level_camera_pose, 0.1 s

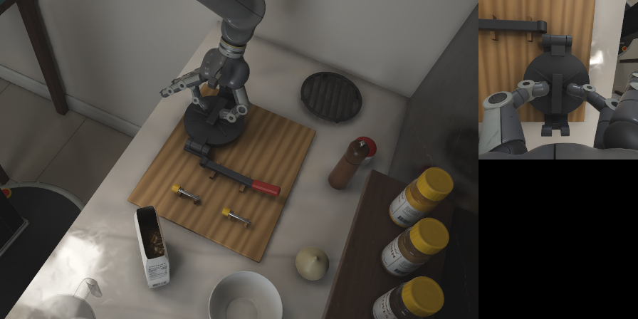R 46 885 680, -15 95 -26, -90 -2 43, 30, tips 0 -28 158, 30 124 157, 0 25 160, -30 124 158. Camera 962, 11 85 52, 99 -12 0
R511721420485595474410498543030t500500500i500500500m500500500r500500500

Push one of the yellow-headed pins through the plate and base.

R511718419485595474410498543030i500501499r500501500
